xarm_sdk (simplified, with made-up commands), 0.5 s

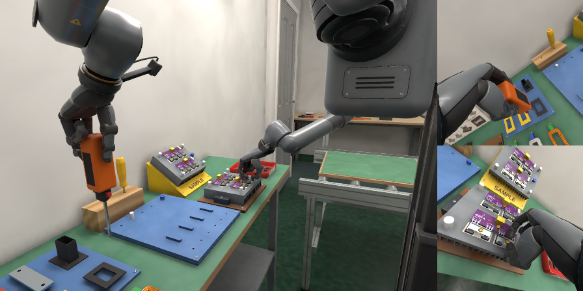R 434 -193 45, 0 1 -100, 99 -11 0, 2, tips 17 32 108, 25 56 109, 6 45 66, -13 41 59. L 484 389 290, -3 -2 -100, -100 -9 3, 35, tips 13 -20 123, 26 -71 124, 6 -73 124, -14 -43 57. Base. Camera 38 665 414, 51 -82 -24, -85 -52 -2
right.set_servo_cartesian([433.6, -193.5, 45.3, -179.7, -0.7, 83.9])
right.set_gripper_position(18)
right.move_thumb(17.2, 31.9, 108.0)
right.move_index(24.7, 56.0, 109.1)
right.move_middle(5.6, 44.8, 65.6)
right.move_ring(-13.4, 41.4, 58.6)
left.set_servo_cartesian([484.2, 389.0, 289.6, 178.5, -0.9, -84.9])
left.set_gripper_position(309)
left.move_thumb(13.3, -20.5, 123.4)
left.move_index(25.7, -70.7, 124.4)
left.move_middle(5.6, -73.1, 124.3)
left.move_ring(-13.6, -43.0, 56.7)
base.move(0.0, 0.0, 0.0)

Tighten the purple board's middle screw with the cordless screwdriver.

right.set_servo_cartesian([433.9, -195.3, 44.1, -179.8, -0.7, 83.9])
right.set_gripper_position(3)
right.move_thumb(18.3, 36.3, 106.3)
right.move_index(24.8, 51.9, 107.0)
right.move_middle(5.6, 44.8, 65.5)
right.move_ring(-13.2, 41.4, 58.5)
left.set_servo_cartesian([484.0, 389.1, 290.7, 178.5, -0.8, -84.9])
left.set_gripper_position(177)
left.move_thumb(23.3, -71.5, 99.4)
left.move_index(23.7, -43.1, 113.6)
left.move_middle(5.6, -45.5, 111.5)
left.move_ring(-13.5, -43.0, 56.7)
